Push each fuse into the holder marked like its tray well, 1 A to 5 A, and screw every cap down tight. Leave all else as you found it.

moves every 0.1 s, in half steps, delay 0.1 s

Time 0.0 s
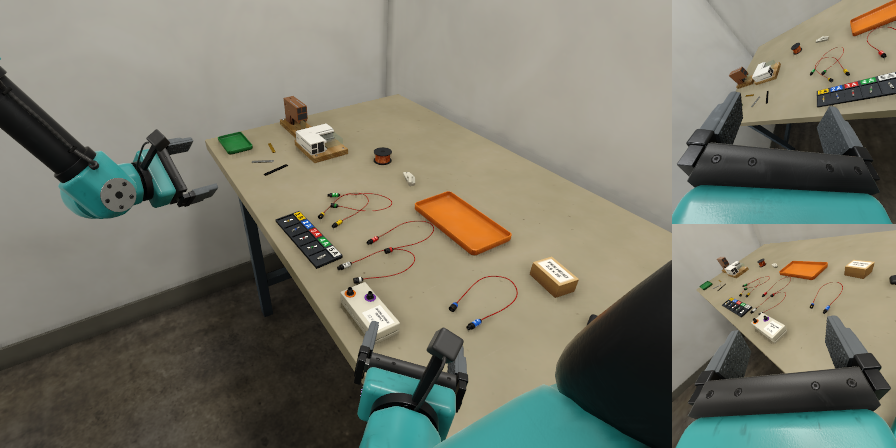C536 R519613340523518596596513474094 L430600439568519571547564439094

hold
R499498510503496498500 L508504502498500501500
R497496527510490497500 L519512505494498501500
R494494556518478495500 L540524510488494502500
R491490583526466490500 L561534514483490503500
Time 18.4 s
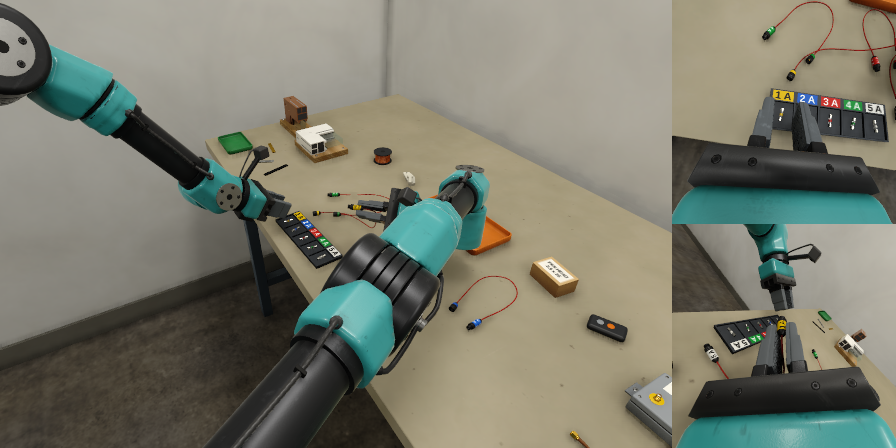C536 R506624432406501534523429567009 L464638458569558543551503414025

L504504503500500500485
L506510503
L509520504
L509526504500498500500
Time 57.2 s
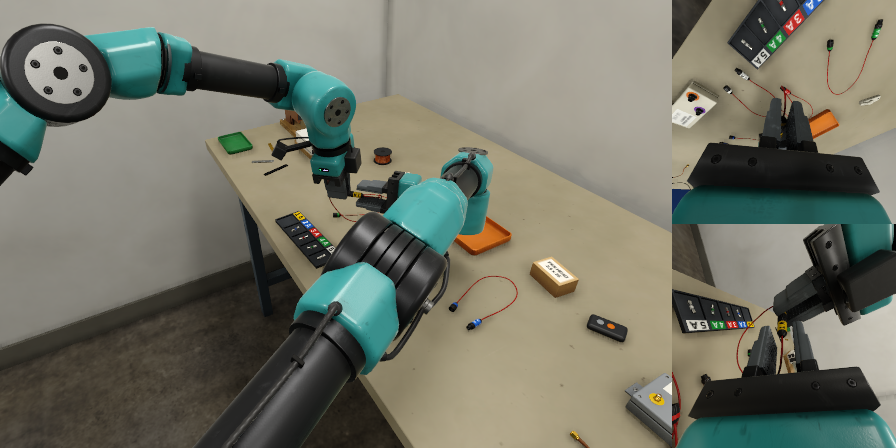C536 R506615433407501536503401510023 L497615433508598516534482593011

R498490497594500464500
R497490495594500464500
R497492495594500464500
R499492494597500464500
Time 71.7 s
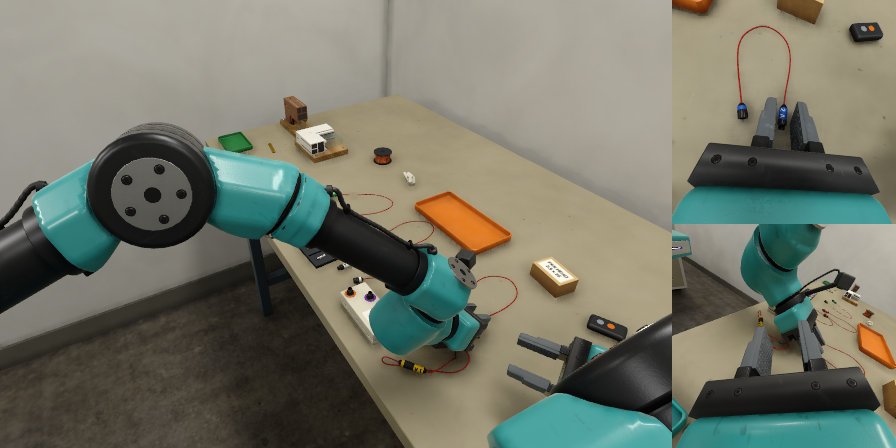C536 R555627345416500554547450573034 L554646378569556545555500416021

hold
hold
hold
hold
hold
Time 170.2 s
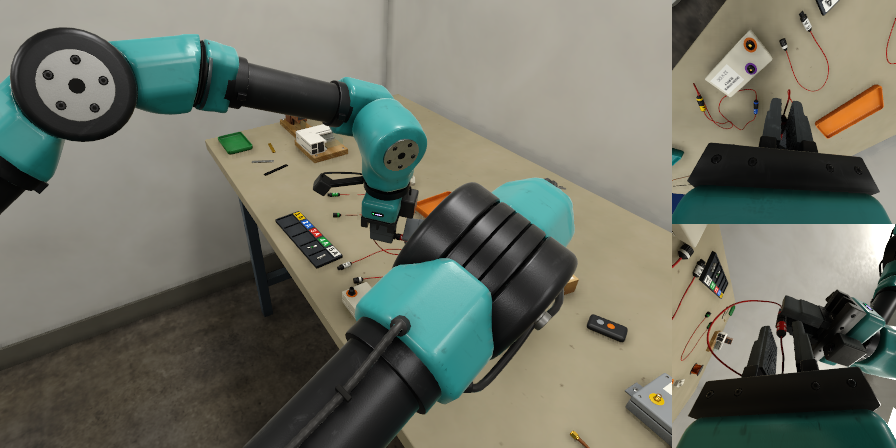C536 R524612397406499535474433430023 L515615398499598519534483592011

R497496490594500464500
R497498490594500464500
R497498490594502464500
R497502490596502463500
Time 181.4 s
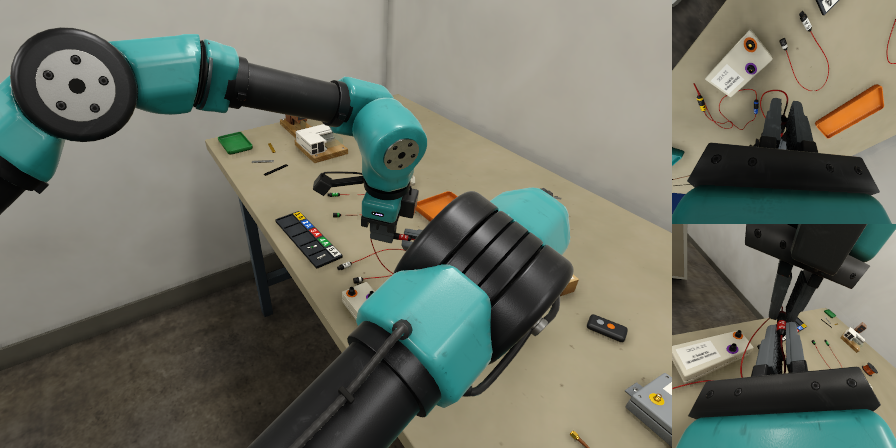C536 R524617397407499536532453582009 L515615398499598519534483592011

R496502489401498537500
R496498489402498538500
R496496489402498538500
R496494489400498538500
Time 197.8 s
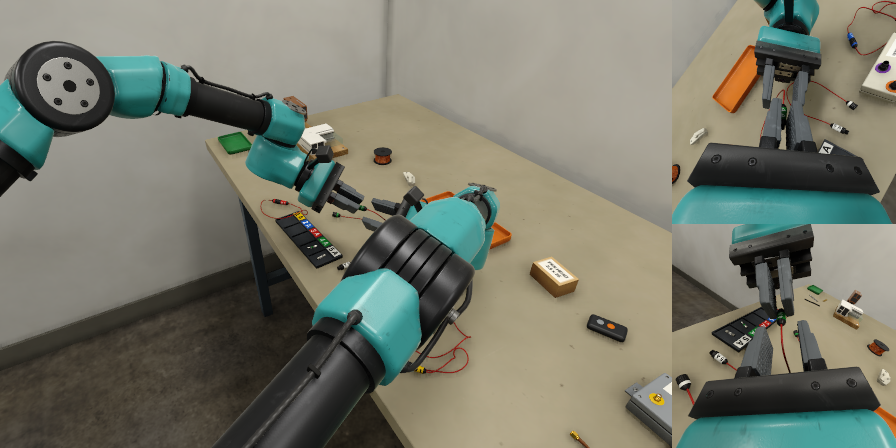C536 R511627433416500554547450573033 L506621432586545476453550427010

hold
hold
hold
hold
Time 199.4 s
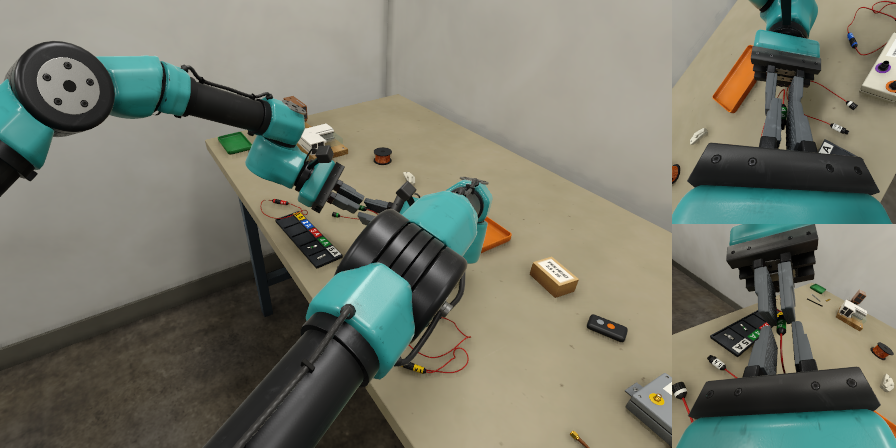C536 R509626434415503553545450574021 L506621432586545476453550427010

R498500501500500500478
hold
hold
hold
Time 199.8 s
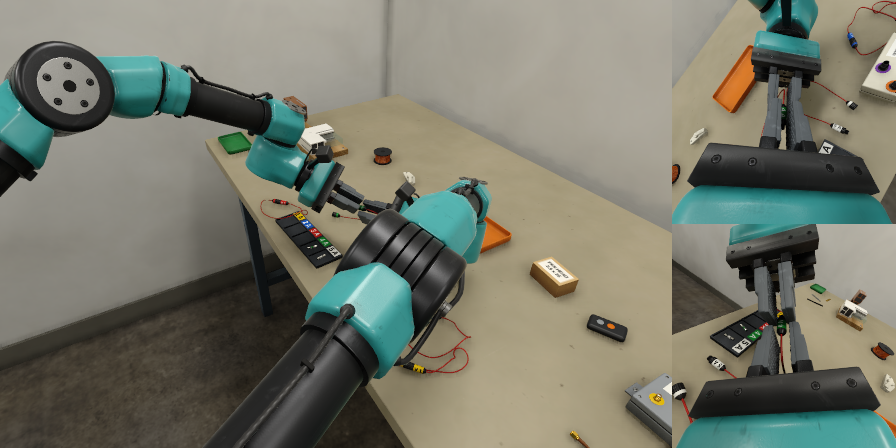C536 R508627434415503553545450574012 L506621432586545476453550427010

hold
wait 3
L500500500500500500511
hold
hold
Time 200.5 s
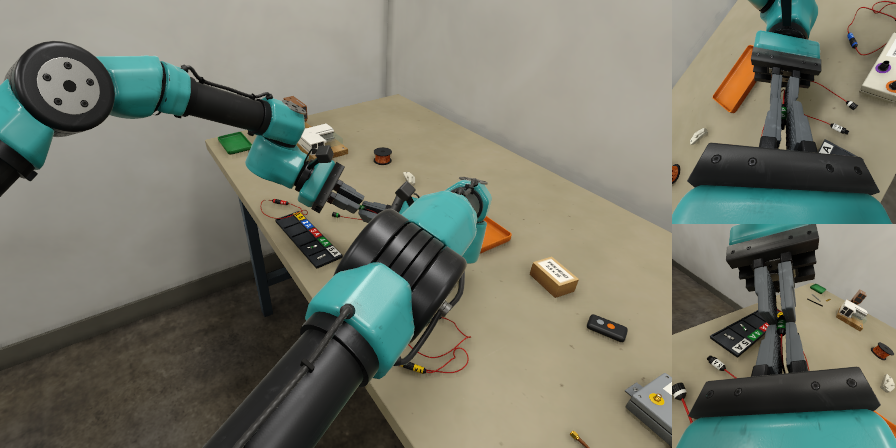C536 R508626434415503553545450574009 L506621432586545476453550427014

hold
L497498502
L490494503
L480490505497496499500
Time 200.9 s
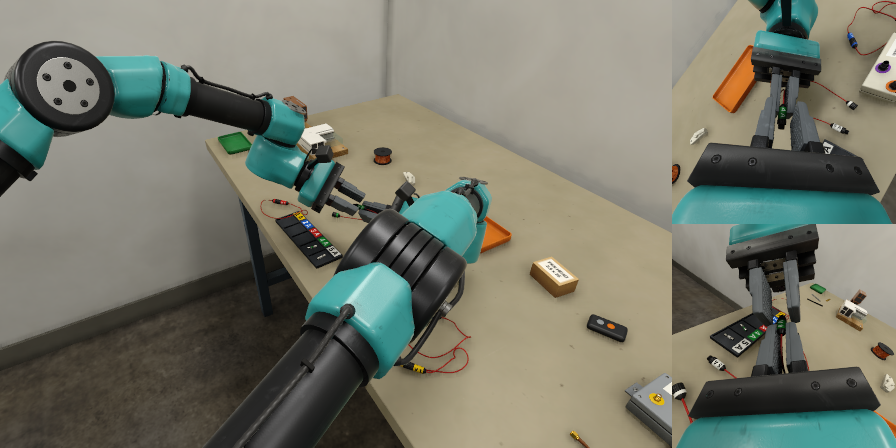C536 R508626434415503553545450574009 L506621432586545476453550427021

L470490503495490498500
L462500505487480498500
L459514505478466498500
L458526503471454498504
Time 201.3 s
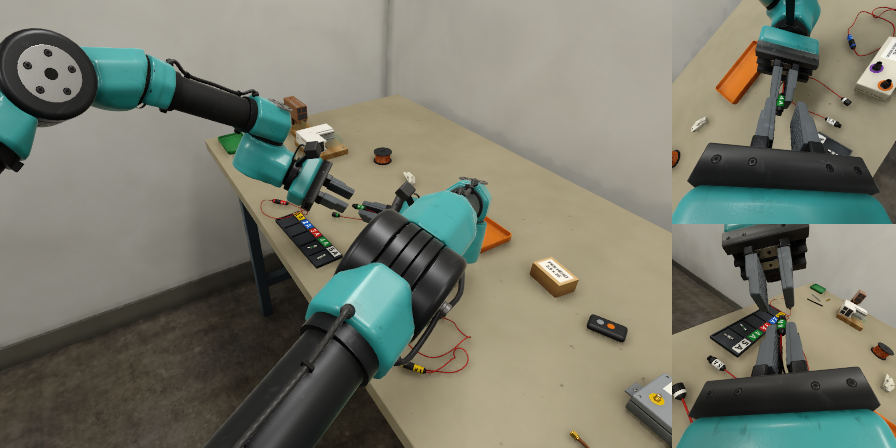C536 R508626434415503553545450574009 L500620433588543481460547421021

L457534501468446500500
L455542502464442506500
L455544502465444511500
L455544502467446514500
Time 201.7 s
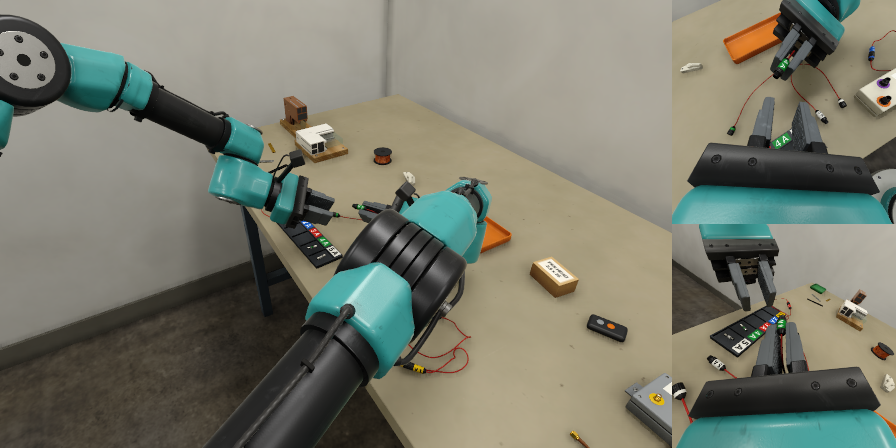C536 R508627434415503553545450574009 L491627433590543507495525403025

L457542501469450515500
L465532499473460513500
L474524498480472509500
L486514499490486506500
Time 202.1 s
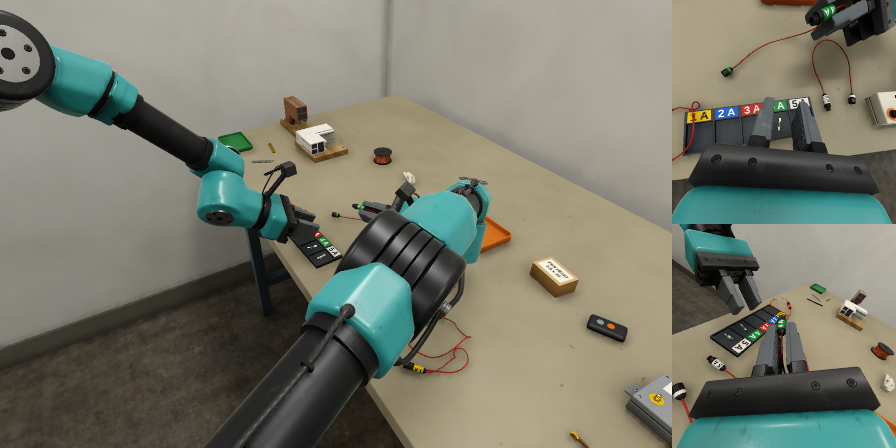C536 R508626434415503553545450574009 L481636433577557528532502405025

hold
L502500499500498500500
hold
hold
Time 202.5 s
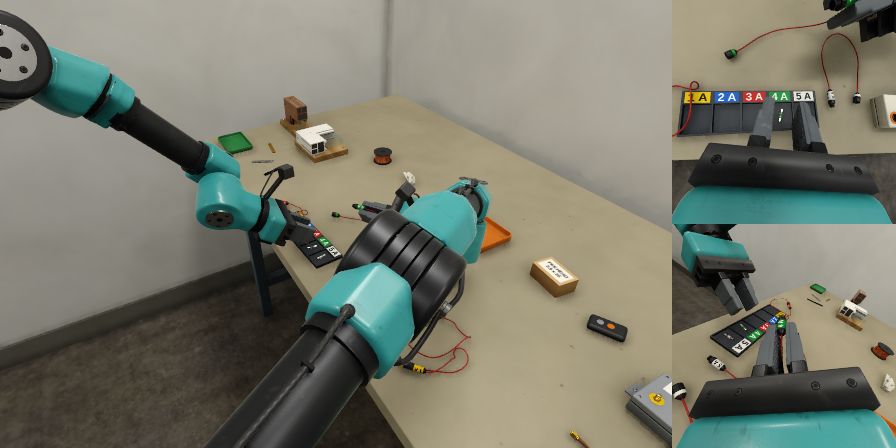C536 R508626434415503553545450574009 L480638433575559529536500407025

hold
hold
hold
L501500502500502500485
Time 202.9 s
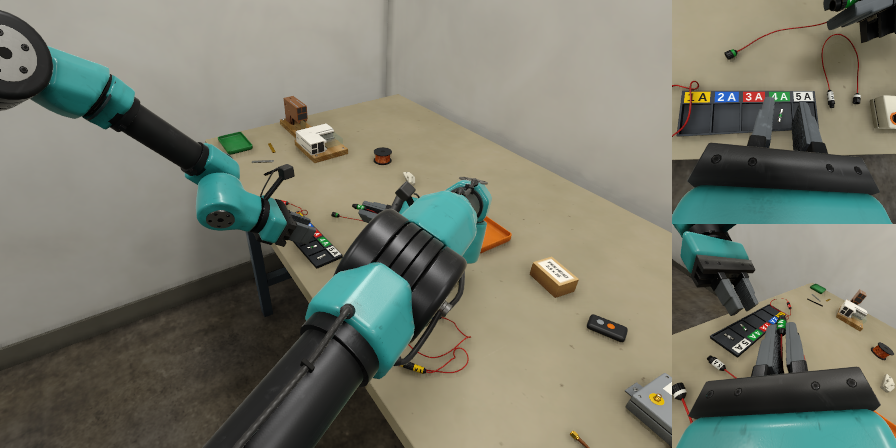C536 R508626434415503553545450574009 L480638433575559530537500407025

L503504501
L505512502
L506520503
L506524503
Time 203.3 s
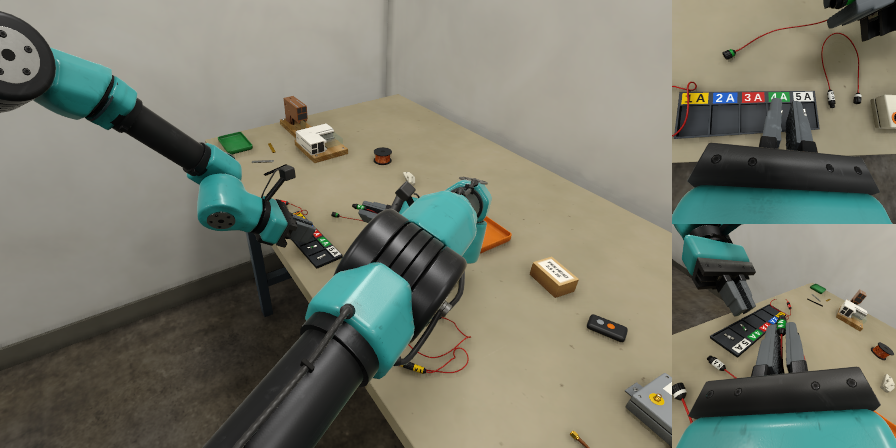C536 R508626434415503553545450574009 L480639433575559529536500407010

L505524502
L503522501
L500516500
L500510500
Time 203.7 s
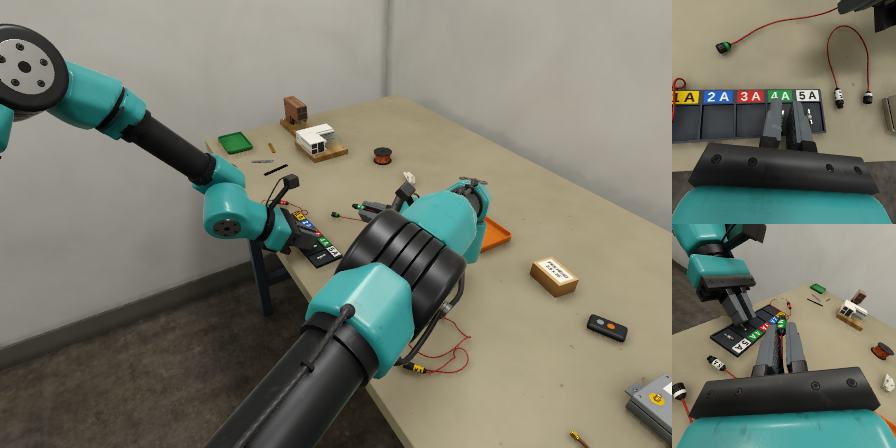C536 R508626434415503553545450574009 L481645433575559529536500407010

hold
hold
L500500500500500500490
hold
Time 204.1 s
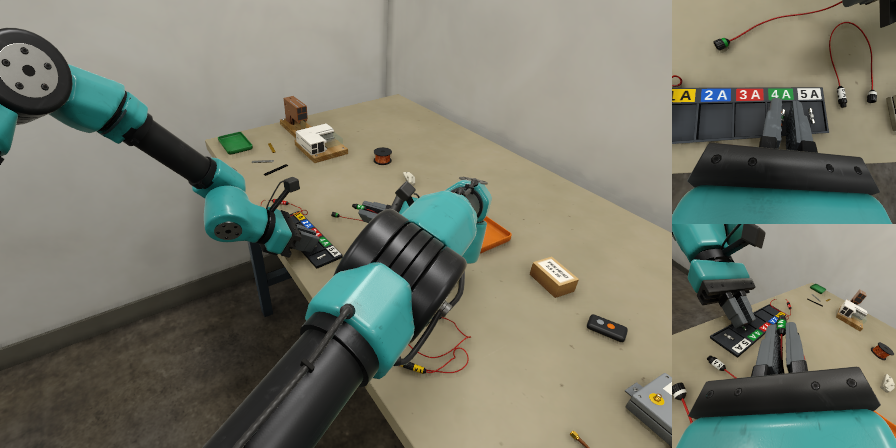C536 R508626434415503553545450574009 L481645433575559529536500407010

hold
hold
hold
hold
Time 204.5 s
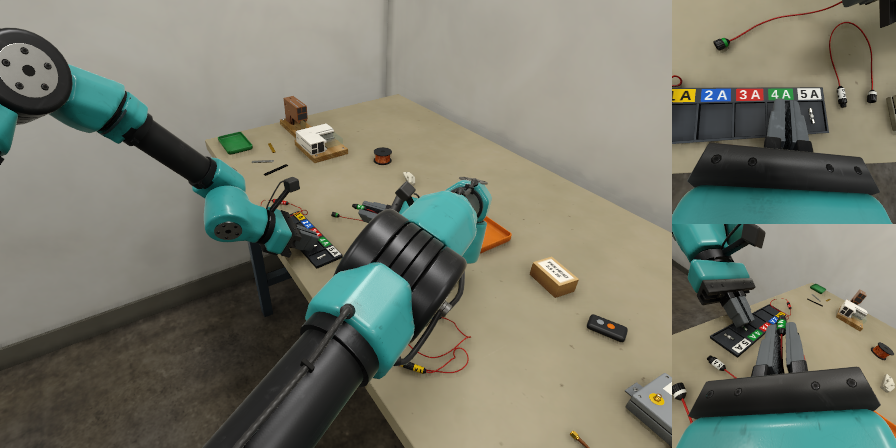C536 R508626434415503553545450574009 L481645433575559529536500407004

L500494500
L500484500502502499500
L504470503505508497500
L509460504511516496500
L519454505519528494500
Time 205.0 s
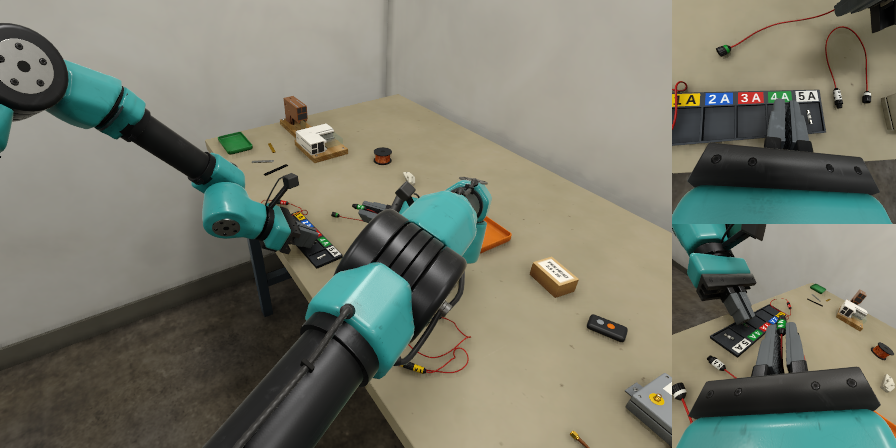C536 R508626434415503553545450574009 L482642434577558528533501406004

L525454509526540490500
L528456509531548490500
L528458509535552492500
L530460508536554494500
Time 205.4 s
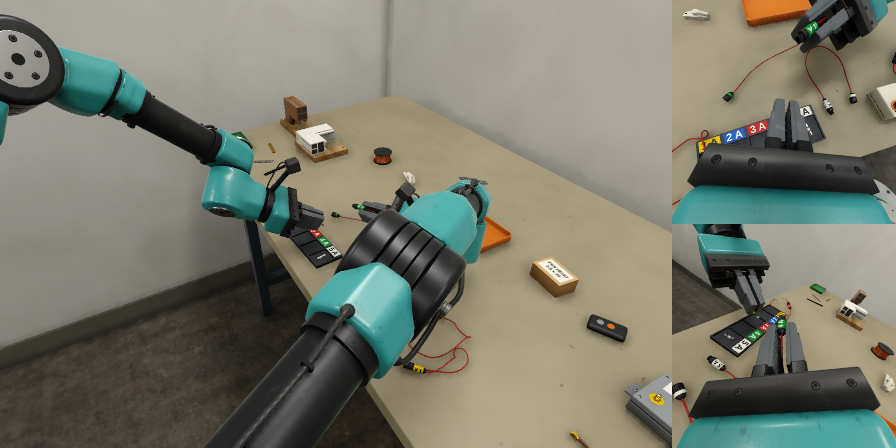C536 R508626434415503553545450574009 L487631436588547512502522402004

L528462509534554499500
L527466508531550503500
L527470503528542505500
L528482496521530504500
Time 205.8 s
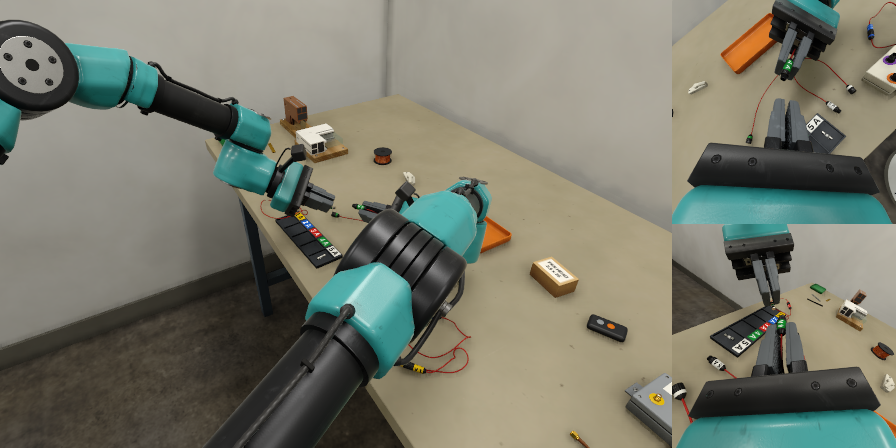C536 R508627434415503553545450574009 L494623438588546488465544417004

L526492493513518502500
L521498493505508502500
L512500493
hold
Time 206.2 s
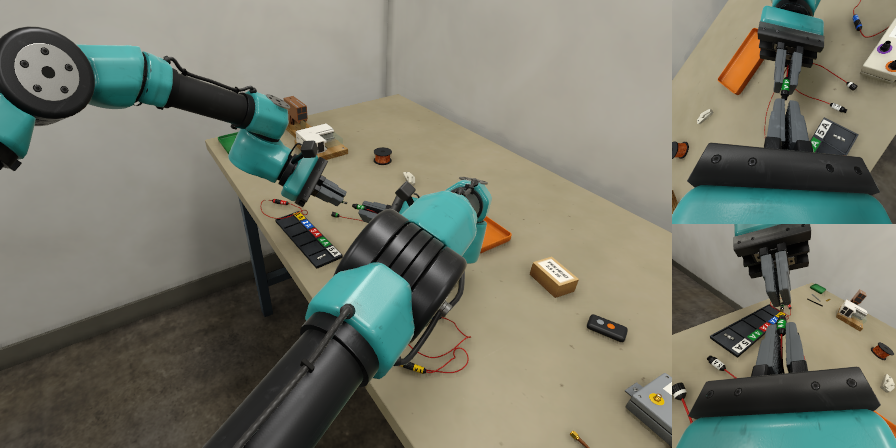C536 R508626434415503553545450574009 L498621436585549481455550426004

L502500499
hold
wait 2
L503502498501500502500
L505502497502498503500
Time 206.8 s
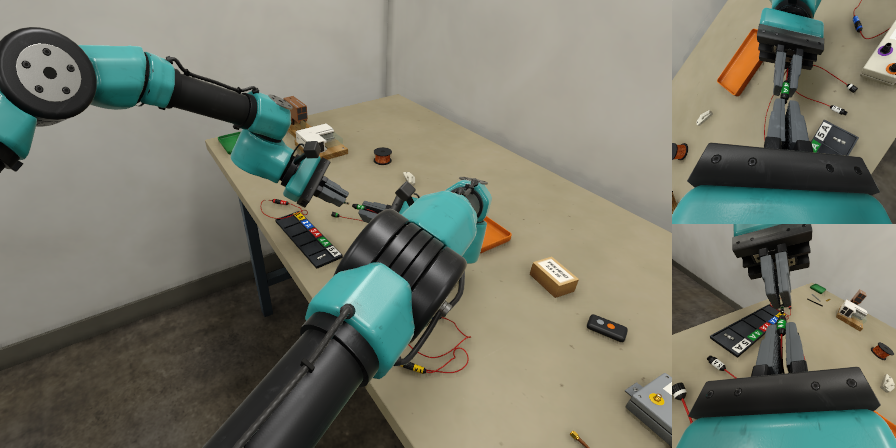C536 R508626434415503553545450574009 L499621436585549482455550426004

L507500496
L509498495
L510500494
L509500495
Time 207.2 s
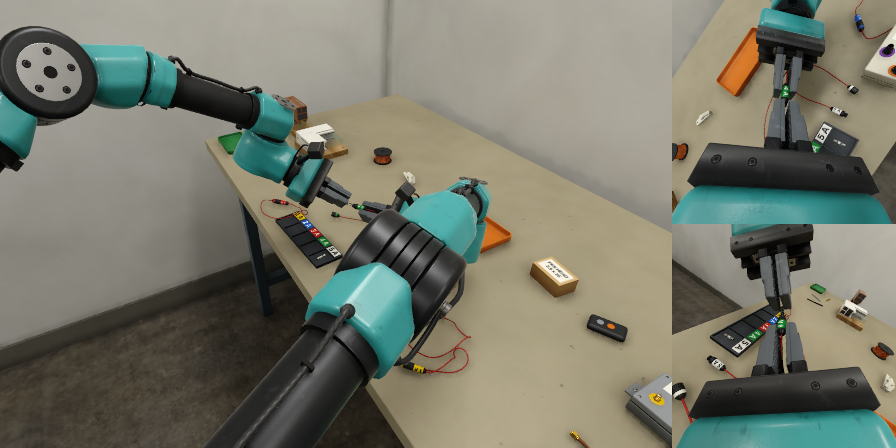C536 R508626434415503553545450574009 L501621435584551483455550426004

L507500496
L505500497
hold
hold
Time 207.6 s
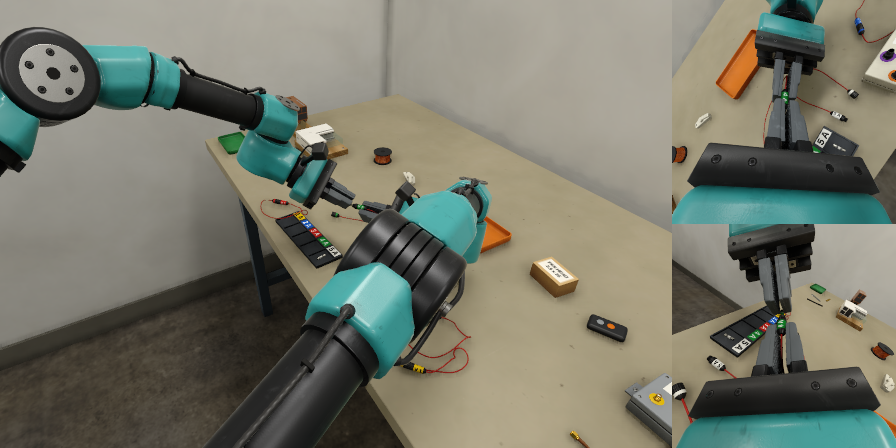C536 R509626434416503553545450574009 L502621434584551483455550426004

hold
L502500499
L505500497
L509500495
L510500494
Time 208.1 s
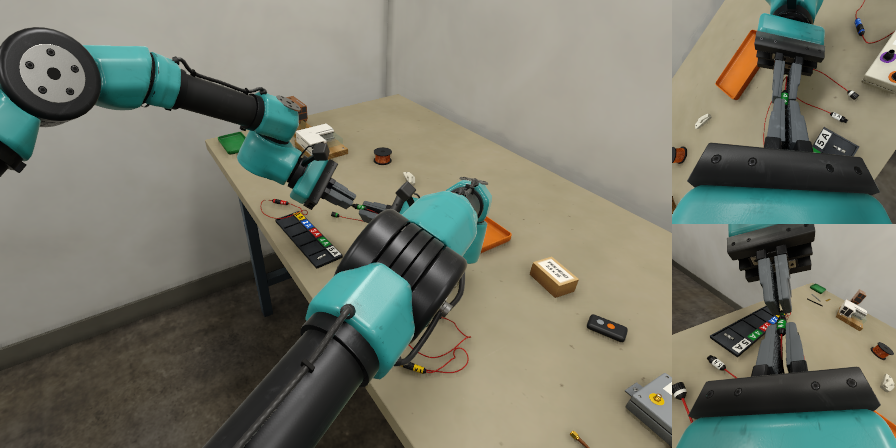C536 R509627434416503553545450574009 L503621434584551483455550426004

L512500493
L514500492
L513500490
L511500491
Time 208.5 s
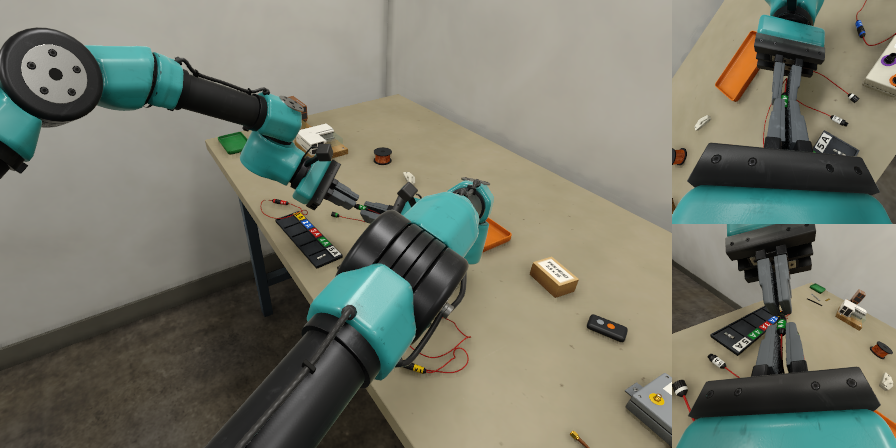C536 R509626434416502554545450574009 L504621433584551483455550426004

hold
hold
hold
hold
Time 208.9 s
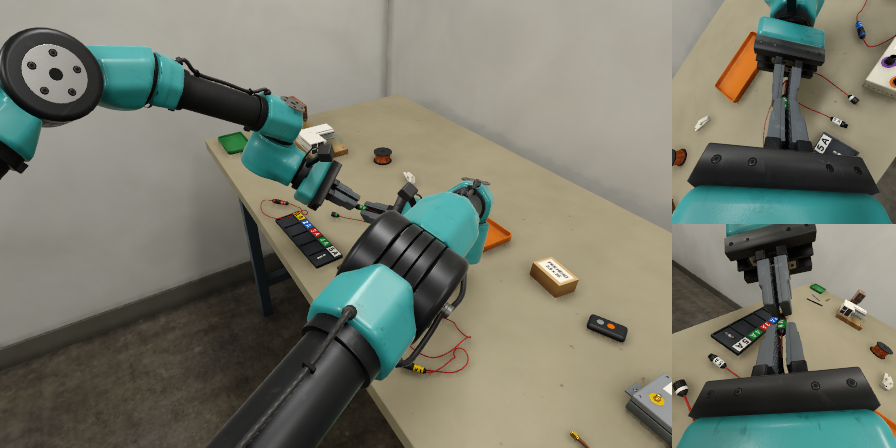C536 R509626434415502553545450574009 L505621433584551483455550426004

L502500499
L497500502
L497500502
L498500501500500500512
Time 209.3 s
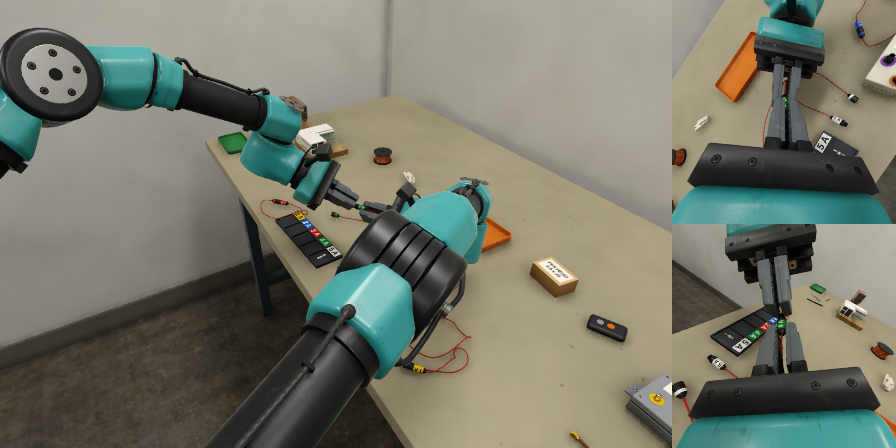C536 R509627434415503553545450574009 L504621433584551483455550426004

hold
hold
hold
L498498501
L494496501
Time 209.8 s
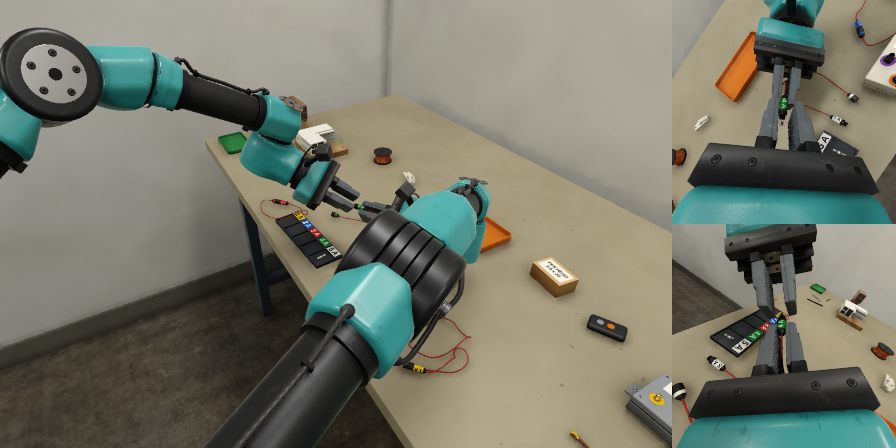C536 R508627434415503553545450574009 L504621433584551483455550426016

L489492504
L481486511500500504500
L474480519499502510500
L477482533494502522500
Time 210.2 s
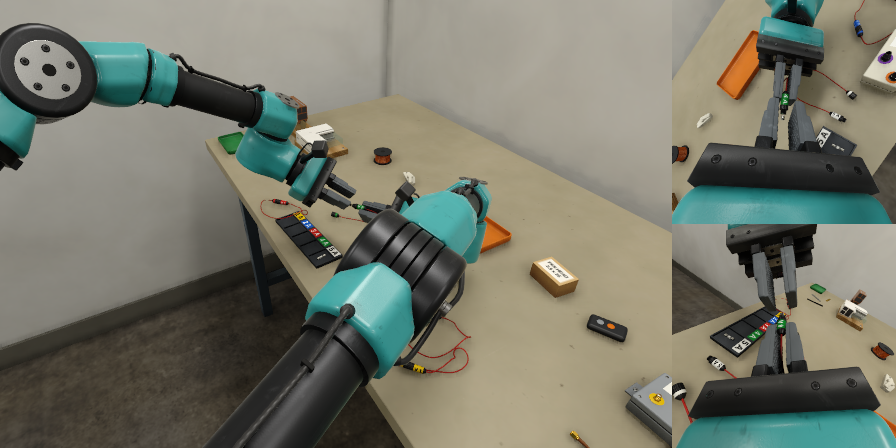C536 R508626434415503553545450574009 L501619434584552483454549426016

L485490547491498533513
L493508557492492543500
L497530561494486551500
L500554562496480555500
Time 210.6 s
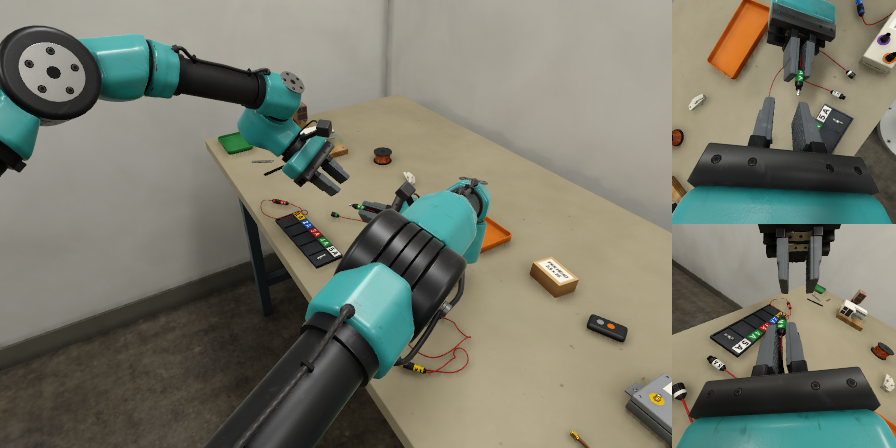C536 R508626434416503553545450574009 L497618446567572481445530422029

L497574561499472556500
L498584554502468554500
L497582543506470544500
L497564531506478531500
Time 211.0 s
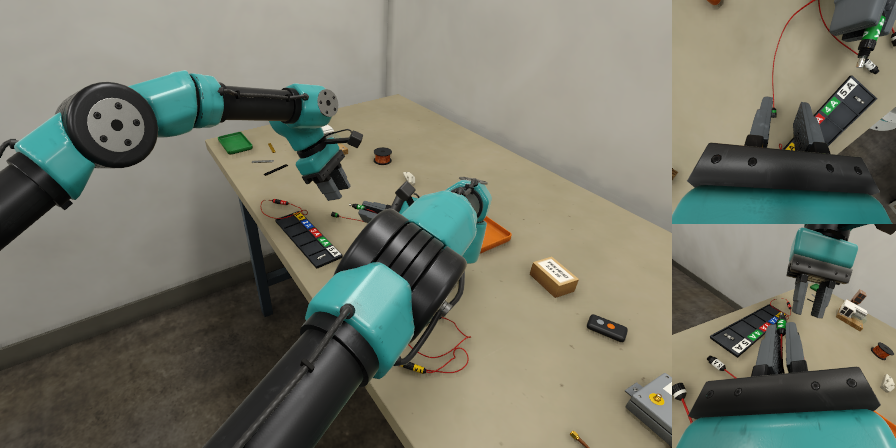C536 R508626434415503553545450574009 L497634458536593490454509412029

L499540519505484520500
L500520509
L502508503502498503500
hold
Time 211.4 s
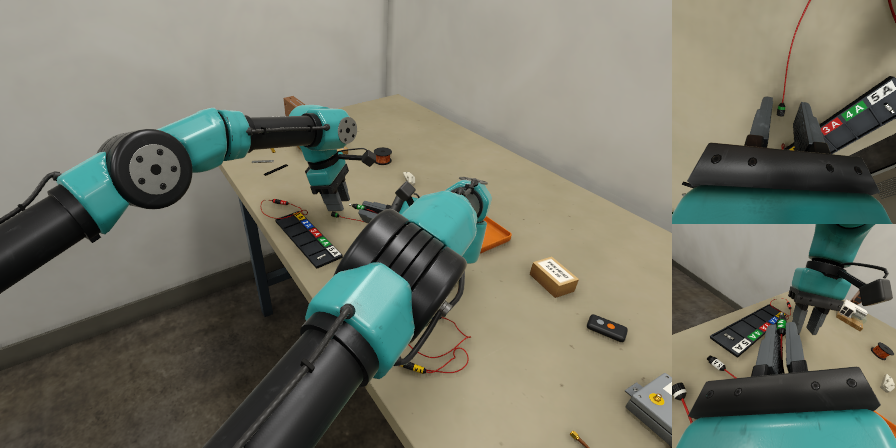C536 R508627434415503553545450574009 L496641461525597495462506408029

hold
hold
hold
hold
L500506500500500500492
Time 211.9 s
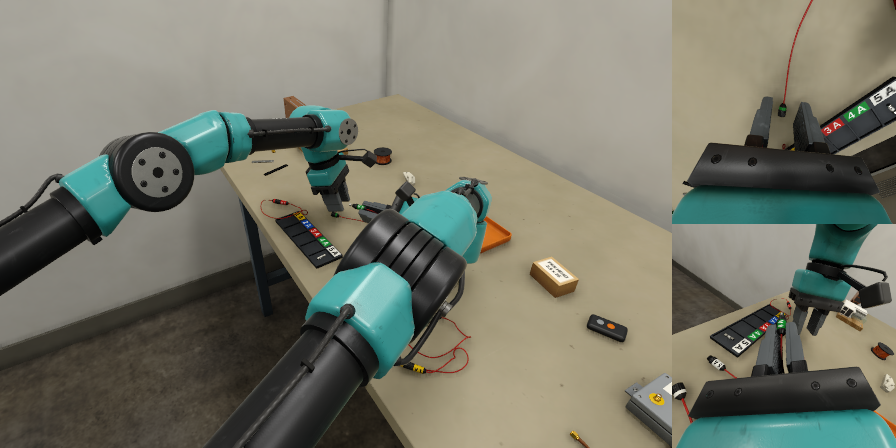C536 R508626434415503553545450574009 L496641462524597496462506408029

L502512499
L502520499
L504522500
L503524501500498500500
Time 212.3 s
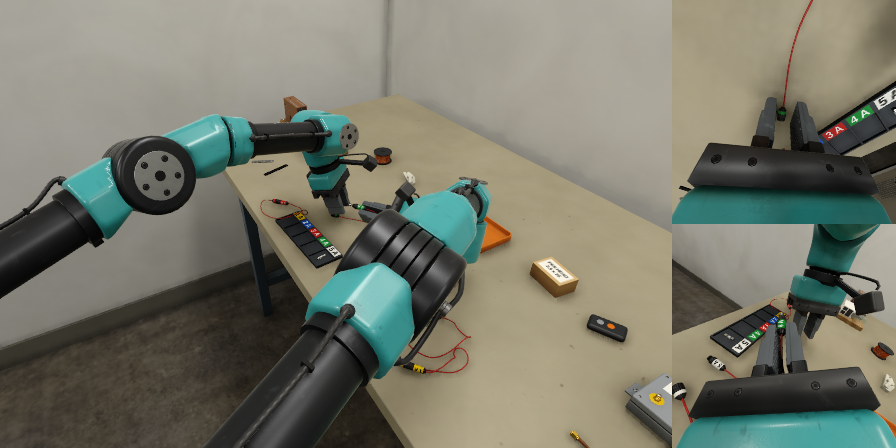C536 R508626434415503553545450574009 L496644462524597496462506408021

L502522499
L500516500
L500508500
hold
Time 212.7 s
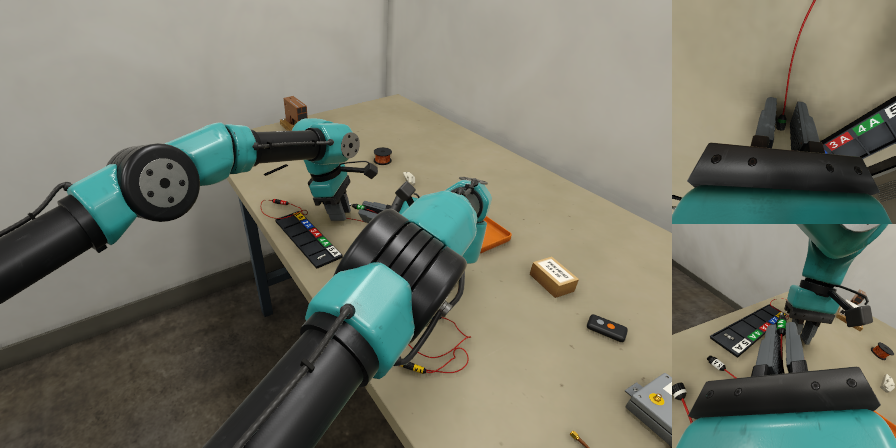C536 R508626434415503553545450574009 L497649462524597496463506407021

hold
L500500500500500500479
hold
hold
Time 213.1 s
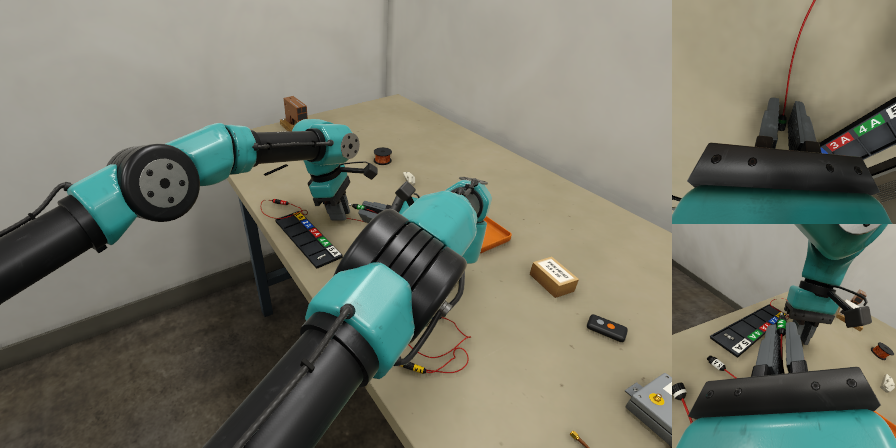C536 R508626434415503553545450574009 L497649462524597496463506407012

hold
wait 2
L500492500
L500482500500502500500
L501472497501512502500
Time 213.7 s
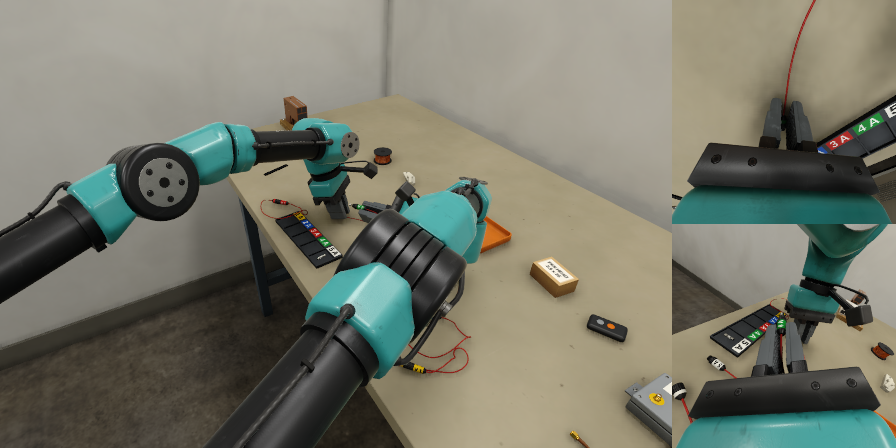C536 R508626434415503553545450574009 L497648462524597496462506408011

L500468496505522504500
L498468492510538506500
L494472490513554507500
L493476488514564508500
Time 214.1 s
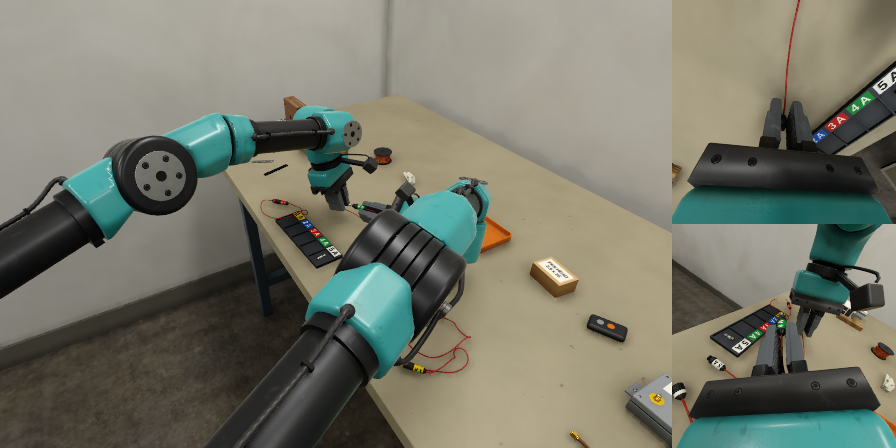C536 R508626434415503553545450574009 L496641460520598496442509419011

L495478487513568511500
L496480484513568511500
L494480485513570511500
L493478488510570510500
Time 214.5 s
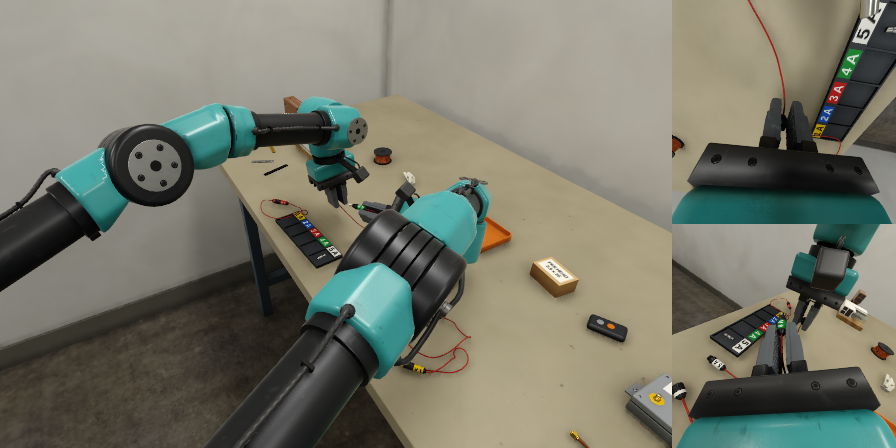C536 R508626434415503553545450574009 L495636457512599498409510459011

L495480487507570512500
L495478487507568512500
L495478487507570512500
L495478487505570513500
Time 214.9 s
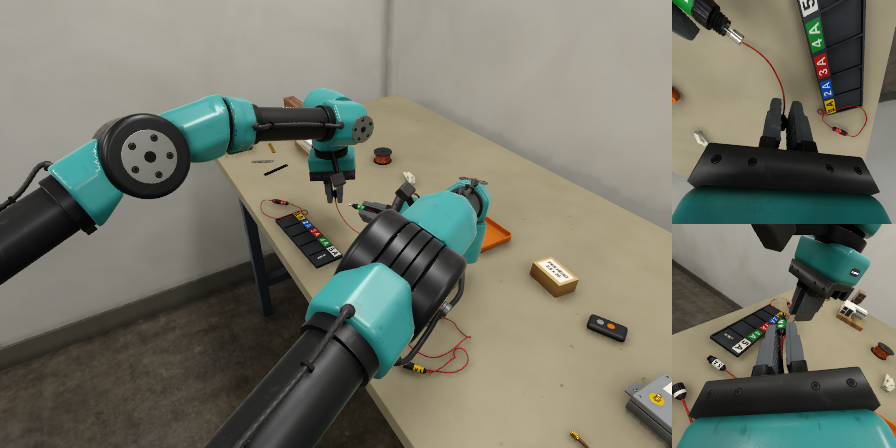C536 R508626434415503553545450574009 L494631454502600500401502512011

L496478484503570514500
L495478487503568514500
L493480488502568515500
R500496500507500496500 L495478487500570516500
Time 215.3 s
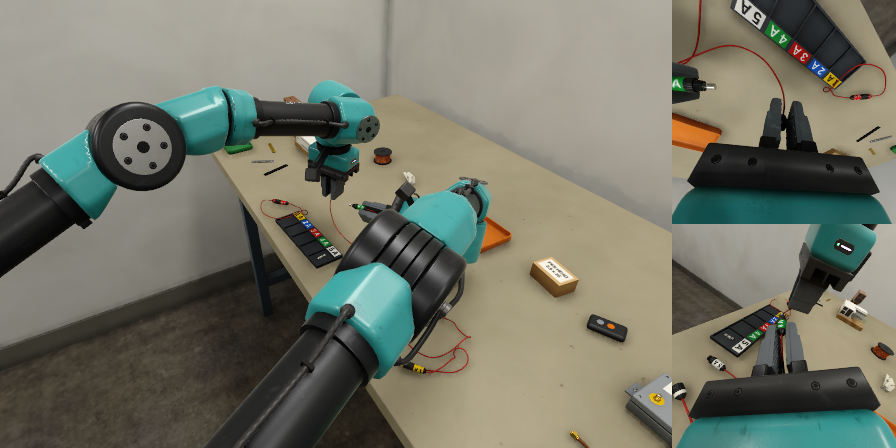C536 R508627434415503553545450574009 L493626451492600505426491566011

R500490500516500491500 L495478487498568517500
R501482502529500482500 L495478487498568517500
R502476503541500475500 L495480487496568518500
R502470503550500470500 L495478487495570519500
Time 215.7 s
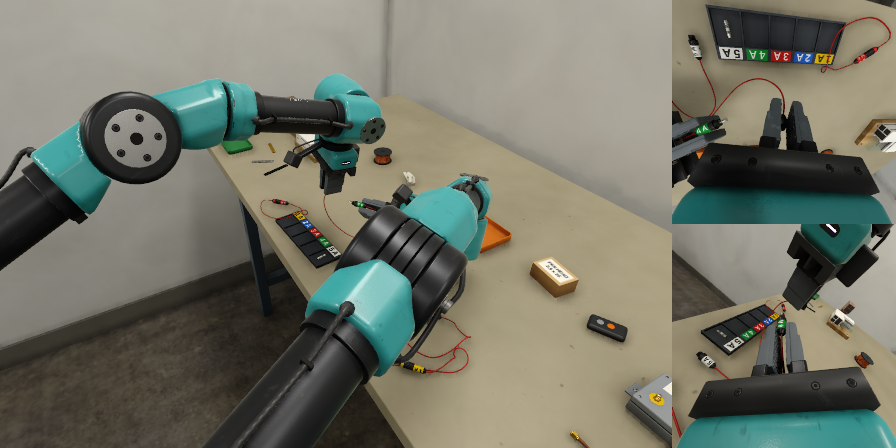C536 R509624435416502554539434564009 L492622448484598509464486592011

R504468503553502468500 L495478487495568519500
R504470503551502469500 L495476487493568520500
R502474503546500472500 L495478487491566521500
R501480502534500479500 L498480488491562521500
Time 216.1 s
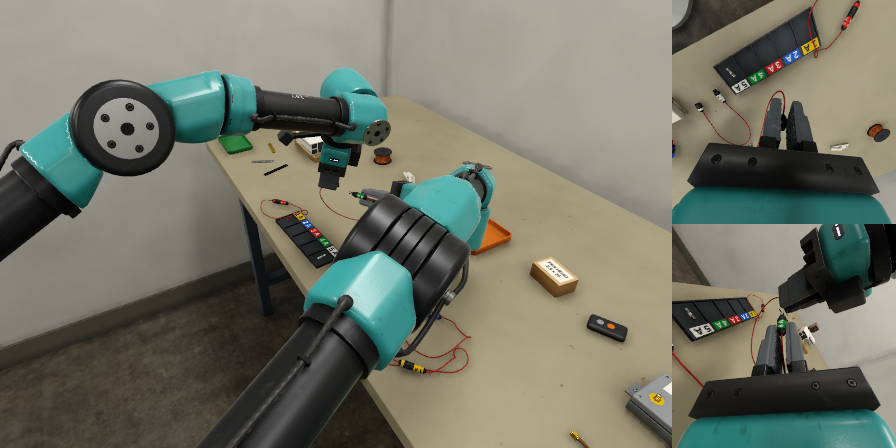C536 R509617435416501555521408533009 L491617446476596515518489598011

R501488502520500487500 L503482485492554518500
R502496499510500494500 L511490482494540515500
R500500500 L515496485496524509500
L516500489497512504500
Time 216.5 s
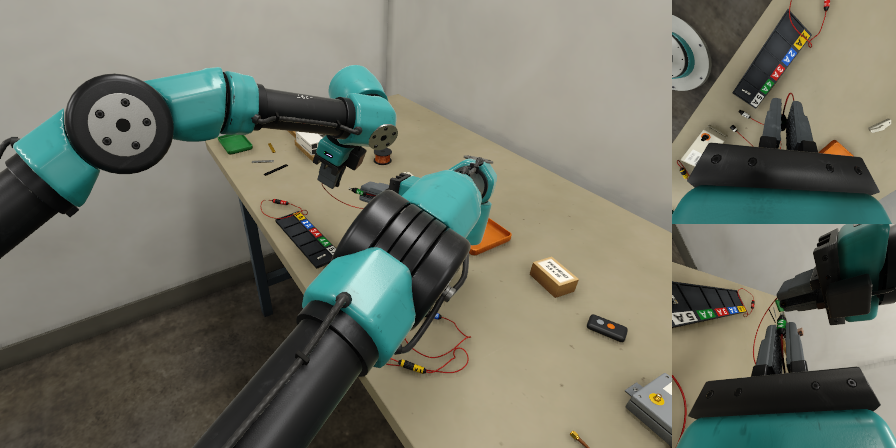C536 R509615435416500555512403519009 L492614442470593519552499586011

L512500493
L506500494
hold
L500500500
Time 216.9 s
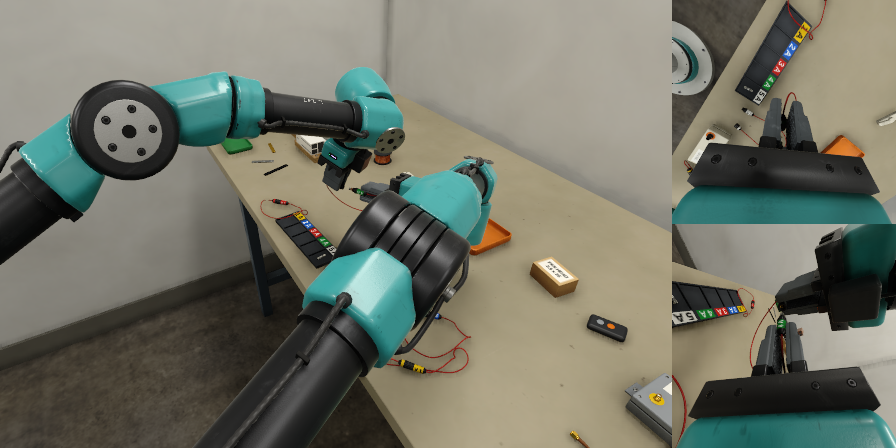C536 R509615436416500555513403519009 L494614441470593520555500584011

hold
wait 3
L503500498
L508502498
L511502496499500498500
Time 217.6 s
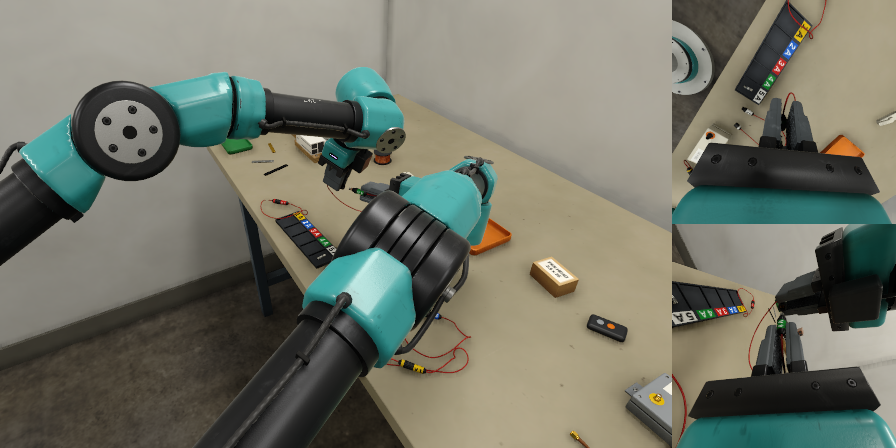C536 R509615436416500555513403519009 L494614441470593520554500584011

L511502496
L512502493
L514502492
L512498493
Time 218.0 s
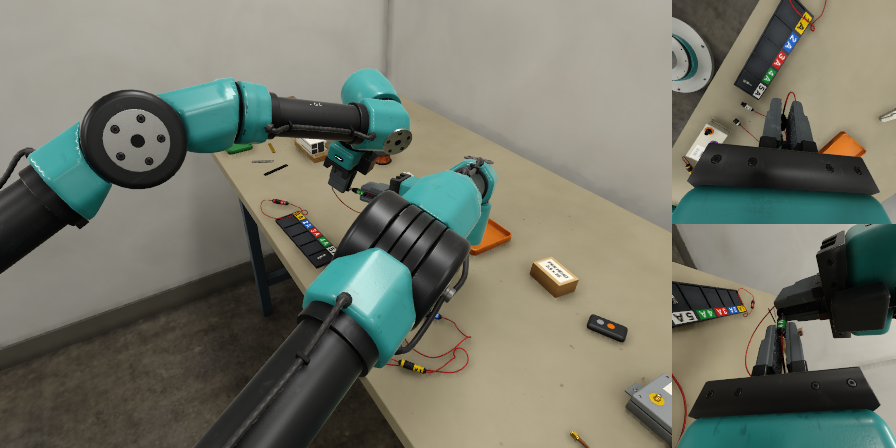C536 R509615436416500555513403519009 L497614439471594519554500584011

L510500492
L510500492
L509500495
L505500497
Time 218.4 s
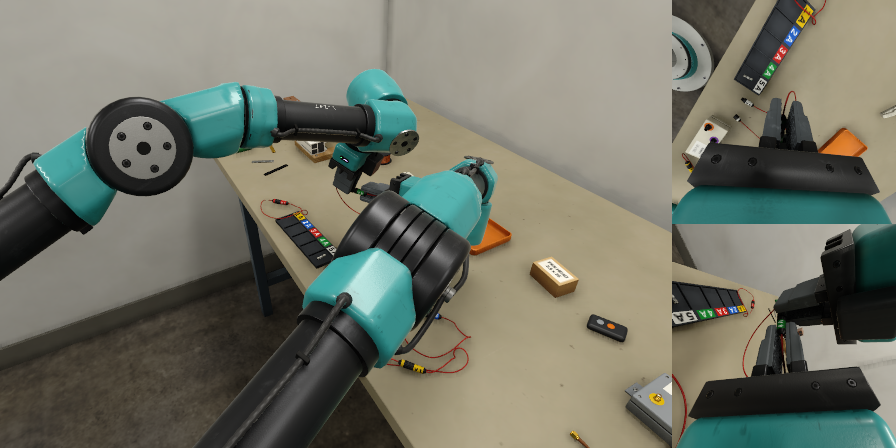C536 R510615435416500555512403519009 L499614438471594519554500584011

hold
hold
R496502500471500518500
R495506498443500537500
R494508497426500548500
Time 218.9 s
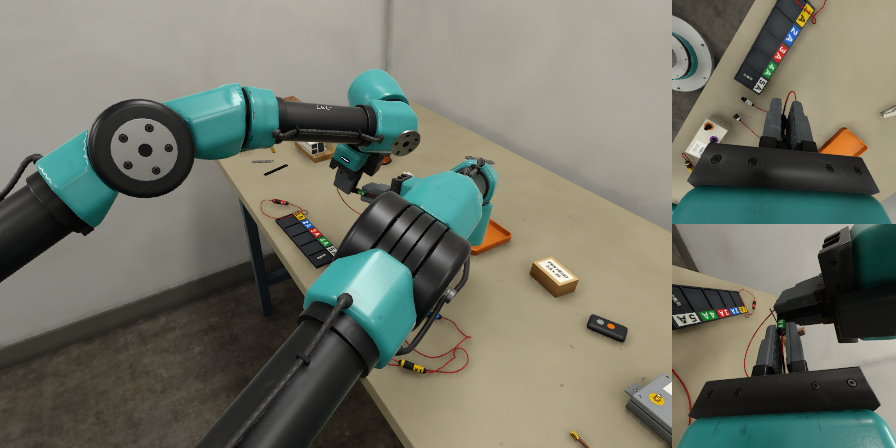C536 R510615435416500555518406528009 L499614438471594519554500584011

R493508495416500554500
R492506493409500558500
R490504494411500559500
R489502492411500559500
